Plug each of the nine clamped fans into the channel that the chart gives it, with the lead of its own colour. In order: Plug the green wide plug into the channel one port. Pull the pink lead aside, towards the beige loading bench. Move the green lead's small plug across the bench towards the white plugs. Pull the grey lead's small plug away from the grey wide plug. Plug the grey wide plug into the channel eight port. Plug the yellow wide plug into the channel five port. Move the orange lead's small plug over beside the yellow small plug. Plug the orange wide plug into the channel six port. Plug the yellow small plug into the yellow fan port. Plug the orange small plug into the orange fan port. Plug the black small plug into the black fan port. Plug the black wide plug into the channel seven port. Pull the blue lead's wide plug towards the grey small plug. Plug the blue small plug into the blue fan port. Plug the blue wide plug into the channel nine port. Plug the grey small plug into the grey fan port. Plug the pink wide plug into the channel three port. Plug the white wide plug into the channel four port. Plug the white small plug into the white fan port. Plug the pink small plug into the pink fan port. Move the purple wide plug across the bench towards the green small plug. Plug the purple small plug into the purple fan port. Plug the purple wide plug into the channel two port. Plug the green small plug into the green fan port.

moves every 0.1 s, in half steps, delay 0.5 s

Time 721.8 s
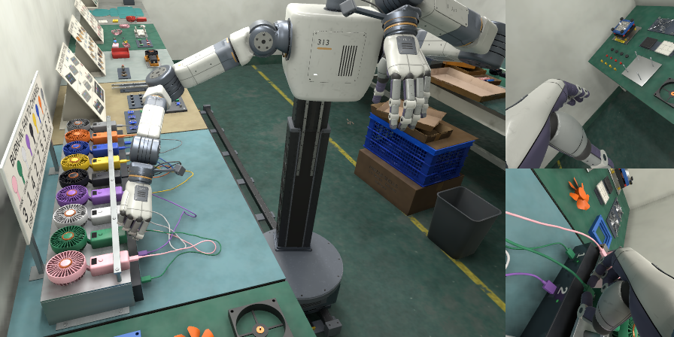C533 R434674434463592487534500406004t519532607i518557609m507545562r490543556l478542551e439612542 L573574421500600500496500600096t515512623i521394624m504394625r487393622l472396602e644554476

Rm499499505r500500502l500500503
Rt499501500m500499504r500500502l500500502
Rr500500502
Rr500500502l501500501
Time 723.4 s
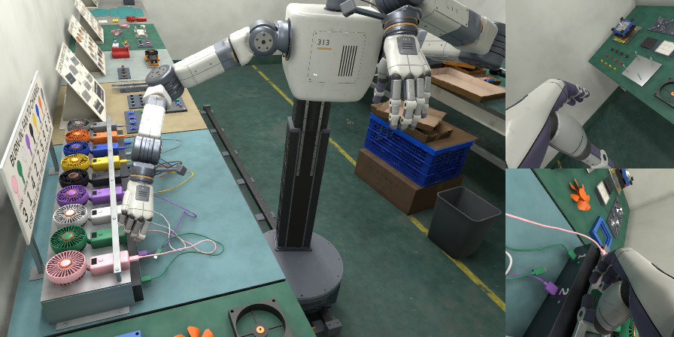C533 R437674435463592487534500406007t517530606i518563608m506543574r490541566l478539560e439612543 L573574420500600500496500600096t515512623i521394624m504394625r487393622l472396602e644554476

R570528555503508493500r500500501
R569536552502510495500
R565538550502510496500t500498501
R555536544502508496500
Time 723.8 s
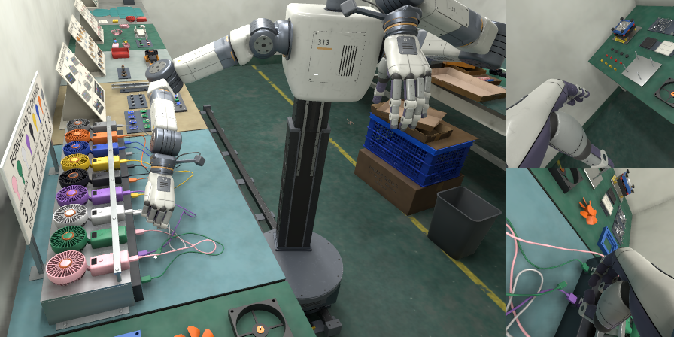C533 R450673444468594488533499406000t518536605i519558606m506543573r490540565l479540558e438610549 L573574421500600500496500600096t515512623i521394624m504394625r487393622l472396602e644554476

R544530534501506498500
R526518520501504498500
hold
hold
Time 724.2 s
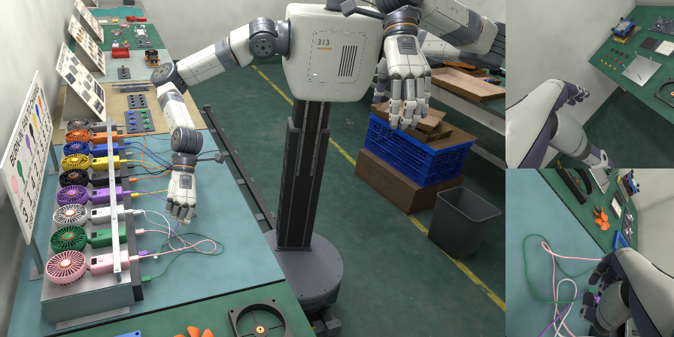C533 R463678455472596492527500404004t517533606i518561608m506543574r490540566l478539559e440614557 L573574421500600500496500600096t515512623i521394624m504394625r487393622l472396602e644554476

hold
R488522502500498500500
R479544504500496500500
R473564508500496500500
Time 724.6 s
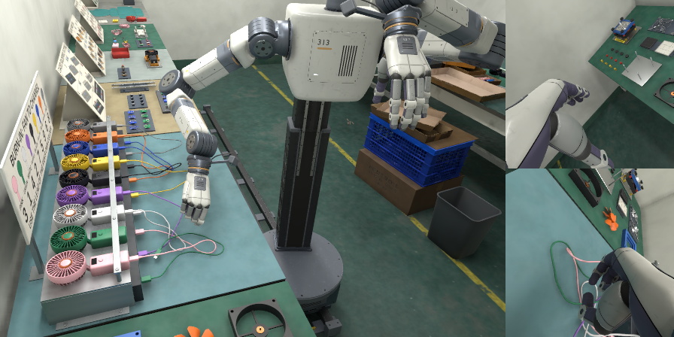C533 R471683461473596493524500403004t518532606i518561608m506543574r490540566l478540559e445622562 L573574421500600500496500600096t515512623i521394624m504394625r487393622l472396602e644554476

R473564506500496500500
R481562505500496500500
R488550502
R497530501
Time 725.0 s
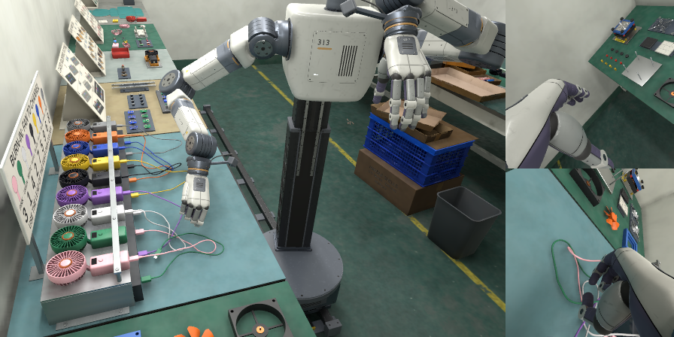C533 R470685461473596493524500403004t518532606i518561608m506543574r490540566l478540559e445622562 L573574421500600500496500600096t515512623i521394624m504394625r487393622l472396602e644554476

hold
hold
hold
Rt500505500i500496501
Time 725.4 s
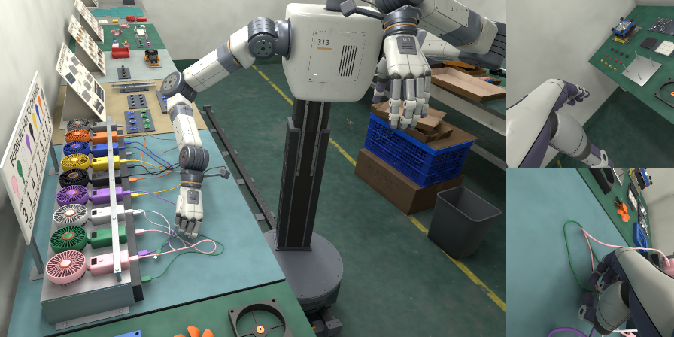C533 R465697462474596492527500404004t518532606i518561608m506543574r490540566l478540559e447624563 L573574421500600500496500600096t515512623i521394624m504394625r487393622l472396602e644554476

hold
hold
Ri500496501
Ri500496501
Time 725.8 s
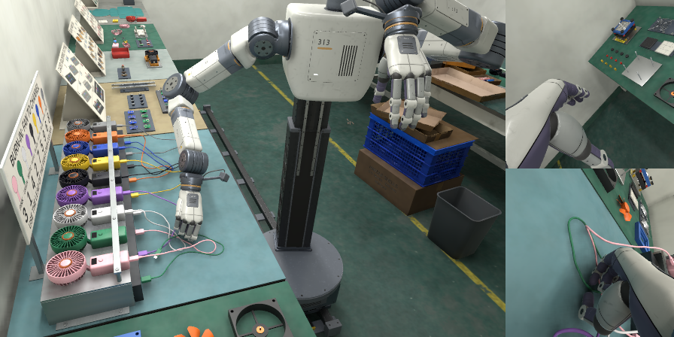C533 R465699461474596492527499404004t517533606i518561607m506543574r490540566l478540559e448625563 L573573421500600500496500600096t515512623i521394624m504394625r487393622l472396602e644554476

Rt500501500i500496500
Rt500502500i501495500
Rt500503500i501495500
Rt500503500
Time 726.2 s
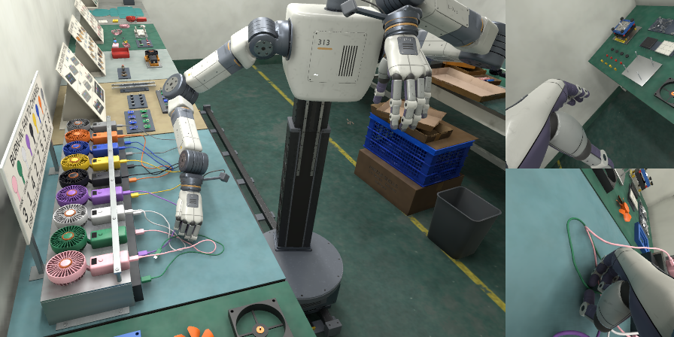C533 R465699461474596491527499404000t517537606i518558607m506543574r490540566l478540559e448625563 L573574421500600500496500600096t515512623i521394624m504394625r487393622l472396602e645554476

Rt500504500i500495500
Rt500504500
Rt500504500i500497500
Rt500501499i500498499
Rt501504497i501495497m500500498r500500499l501500499
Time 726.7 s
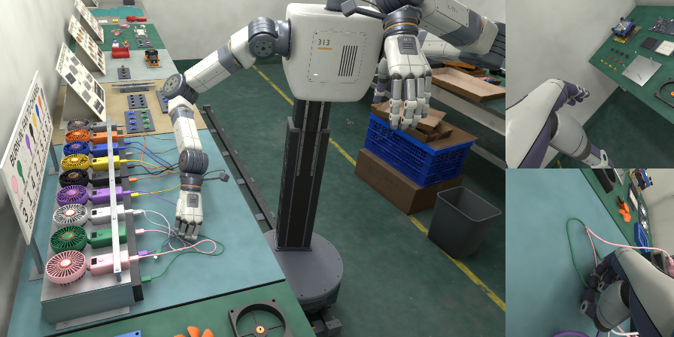C533 R465699461474596491527499404000t518539606i519555608m506543574r490540566l478540559e448625563 L573574421500600500496500600096t515512623i521394624m504394625r487393622l472396602e644554476

Rt501507495i502492496m500500497r500500497l501500497
Rt501508495i502491496m500500497
Rm500500497r500500497l501500497
Rm500500497r500500497
Rm500500497l500500498
Rm500500497r500500497l500500498
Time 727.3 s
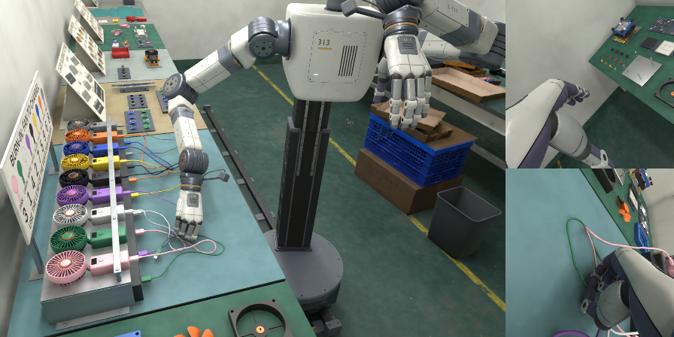C533 R465699461474596491527499404000t517541607i519555608m506543574r490540566l479540559e448625563 L573574421500600500496500600096t515512623i521394624m504394625r487393622l472396602e644554476

Rm500500497l500500498
Rm500500497r500501497l500501498
R501500507m500500497l500501498
R506480507m500501498r500501498
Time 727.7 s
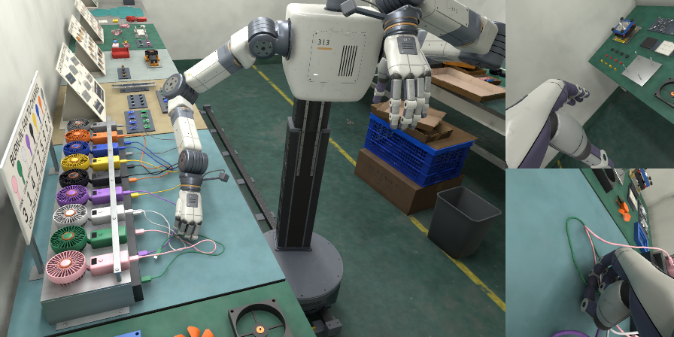C533 R465698461474596491527499404000t518542606i520554607m506543570r490540562l479540555e448625563 L573574421500600500496500600096t515512623i521394624m504394625r487393622l472396602e644554476

R507460503502498501500m500501498r500501499l500501499
R510444498500494500500t500506496i500493496
R512442498500492500500t500504498i499496498m500501499r499501499
R515442500500492500500t500503498m500501500r499501500
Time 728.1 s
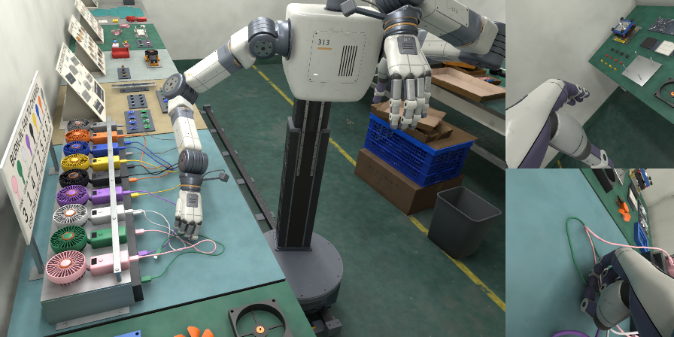C533 R465698461474596491527499404000t518542606i520554607m506543565r490541558l479540553e448625563 L573574421500600500496500600096t515512623i521394624m504394625r487393622l472396602e644554476

R518444499m500500501l500500501
R522444501m500500502
R523446501r500500501
R527448503m500500501
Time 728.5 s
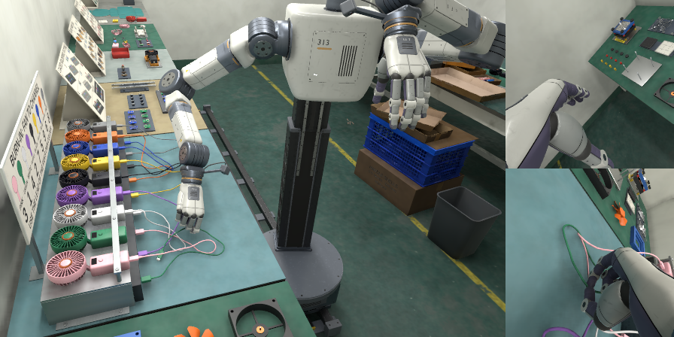C533 R467691462474596491529499404000t518541606i520553608m506544563r490542557l478541551e445622563 L573574421500600500496500600096t515512623i521394624m504394625r487393622l472396602e644554476

R530450502
R536452503
R540456502
R544460504
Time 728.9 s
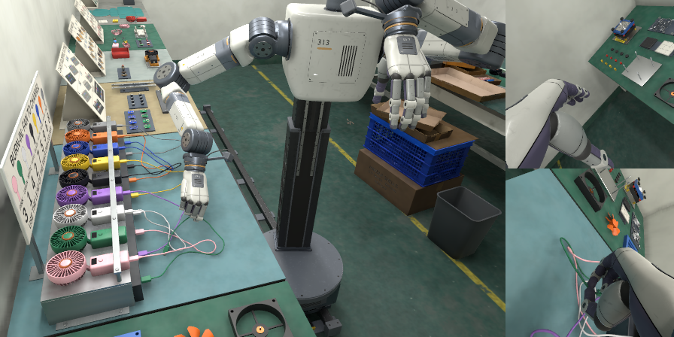C533 R470680462474596491532499405000t518540606i519553608m506545564r490542557l478542552e441616562 L573574421500600500496500600096t515512623i521394624m504394625r487393622l472396602e644554476

R543466506
R541472507
R531480505
R519490502
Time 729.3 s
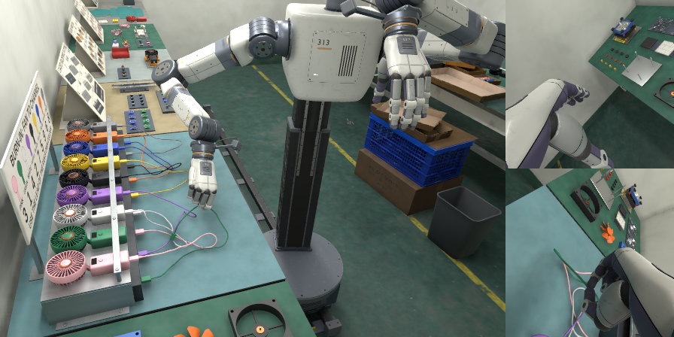C533 R476671462474596491532499405000t518540606i519553608m506545565r490542558l478541552e440614561 L573574421500600500496500600096t515512623i521394624m504394625r487393622l472396602e644554476

R504498500
hold
hold
hold
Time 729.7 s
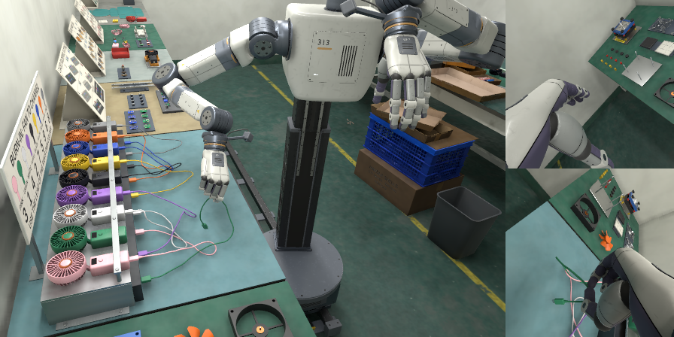C533 R484664463474596491532499405000t518540606i519553608m506545565r490542558l478541552e441615558 L573574421500600500496500600096t515512623i521394624m504394625r487393622l472396602e644554476

hold
hold
hold
hold
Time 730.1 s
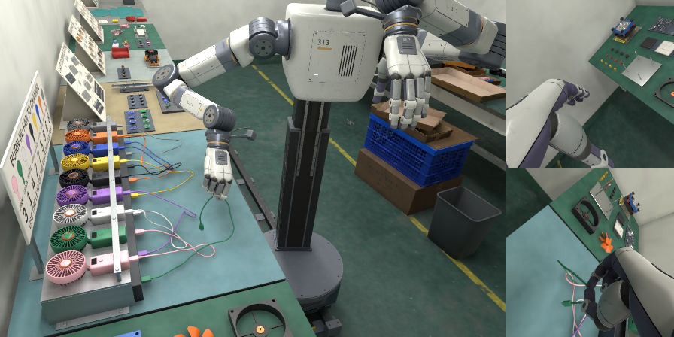C533 R486663463474596491532500405000t518540606i519553608m506545565r490542558l478541552e441616557 L573574421500600500496500600096t515512623i521394624m504394625r487393622l472396602e644554476

hold
hold
hold
R509518504
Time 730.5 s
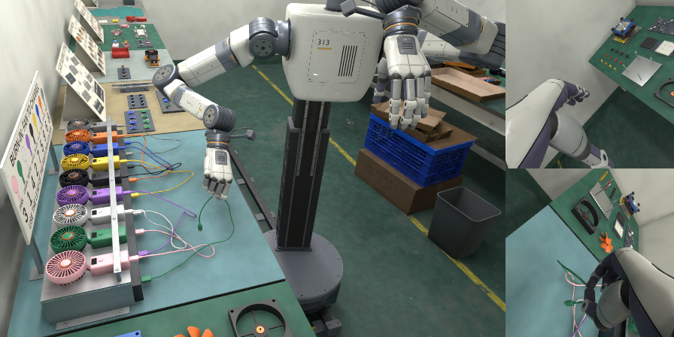C533 R486663463474596491532500405000t518540606i519553608m506545565r490542558l478541552e441616557 L573574421500600500496500600096t515512623i521394624m504394625r487393622l472396602e644554476

R517536505
R525548507
R527546508
R533544510
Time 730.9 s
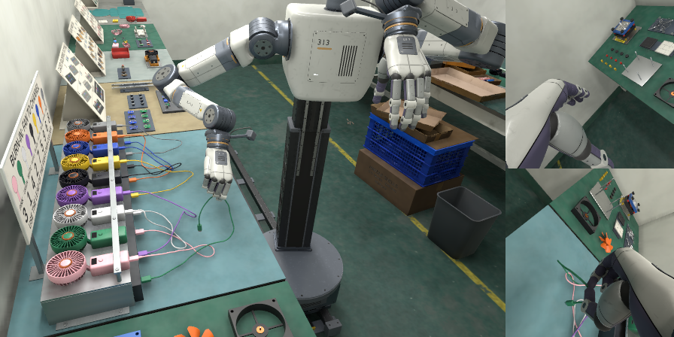C533 R486664463474596491532500405000t518540606i519553608m506545565r490542558l478541552e441616557 L573574421500600500496500600096t515512623i521394624m504394625r487393622l472396602e644554476

R535544511
R537544510
R535544509
R533544510
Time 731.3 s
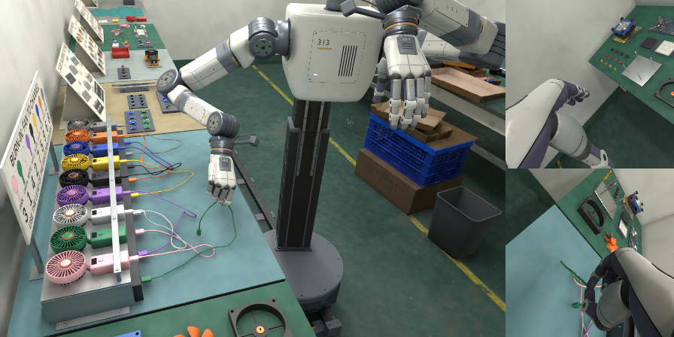C533 R489670464474596491532500405000t518540606i519553608m506545565r490542558l478541552e444621558 L573574421500600500496500600096t515512623i521394624m504394625r487393622l472396602e644554476

R531546509500498500500
R531548509
R530548506
R531546509
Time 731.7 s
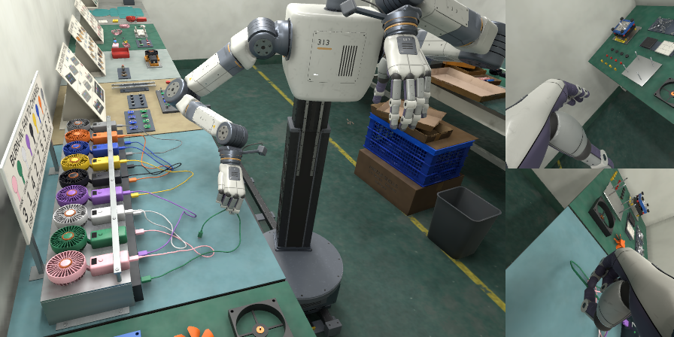C533 R495678466474596491532500405000t518540606i519553608m506545565r490542558l478541552e450628560 L573574421500600500496500600096t515512623i521394624m504394625r487393622l472396602e644554476

R529546508
R527544508
R525540507
R515524505
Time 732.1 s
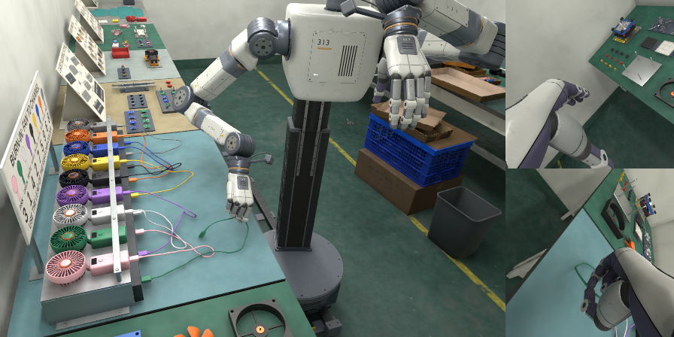C533 R502687468474596491533500405000t518540606i519553608m506545565r490542558l478541552e456635561 L573574421500600500496500600096t515512623i521394624m504394625r487393622l472396602e644554476

hold
R500502500
hold
hold
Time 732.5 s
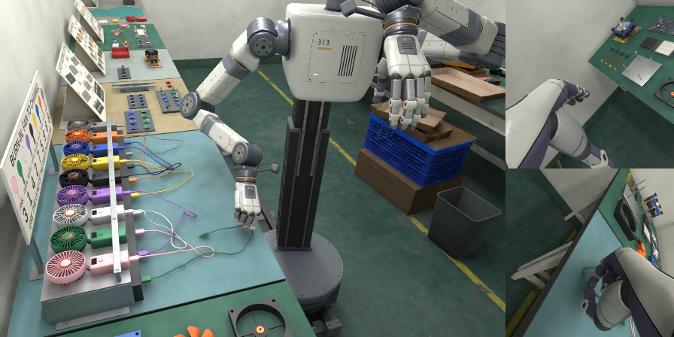C533 R507696469474596491533500405000t518540606i519553608m506545565r490542558l478541552e462640563 L573574421500600500496500600096t515512623i521394624m504394625r487393622l472396602e644554476

hold
R500498500i500497498m500500501l501499501
R500496500t500500499i500501499m500500502r500500502
Rt500493501i499507500m500499506r500500504l501498503
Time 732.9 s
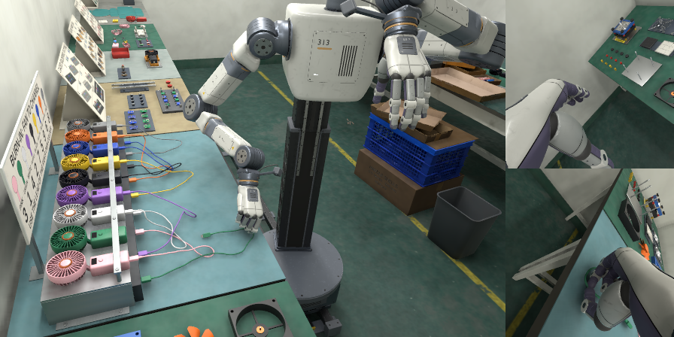C533 R508698470474596491533500405000t518540606i519553608m506545565r490542558l478541552e464642564 L573574421500600500496500600096t515512623i521394624m504394625r487393622l472396602e644554476

Rt500489501i499510500m500499504r500499503l501498504
Rt500489501i499509500r500497504l500499505
Rt500494500m500500502r500498504l500500504
Rt500498499i500501500m500500505r500500504
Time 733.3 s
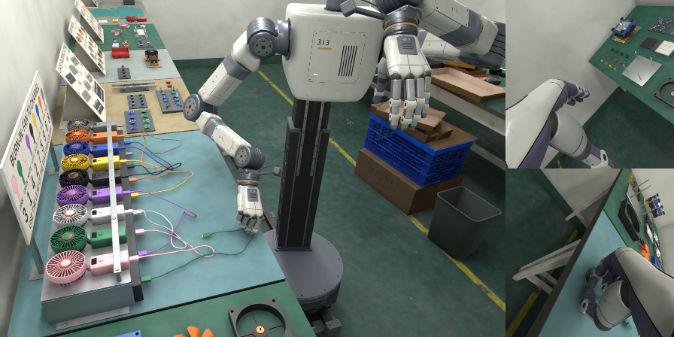C533 R508698470474596491533500405000t518541606i519554608m506545565r490542558l478541553e464642564 L573574421500600500496500600096t515512623i521394624m504394625r487393622l472396602e644554476

Rr500500502
R498492499t500499500i500501500r500501501
R493472497
R481452494
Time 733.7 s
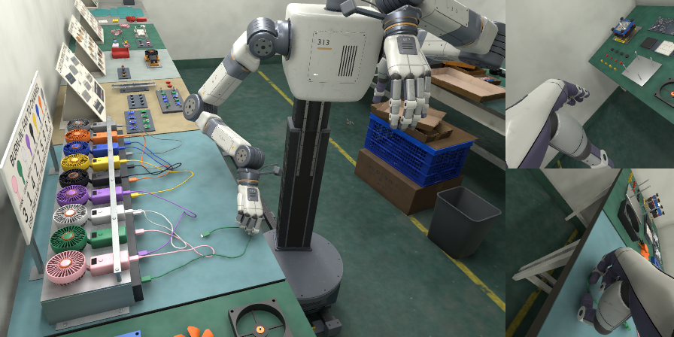C533 R508698470474596491533500405009t518530607i518564608m507544570r490540563l478539558e464642564 L573574421500600500496500600096t515512623i521394624m504394625r487393622l472396602e644554476

R460444487499500502500
R440446483
R425456478500500504500
R425464478500500504500
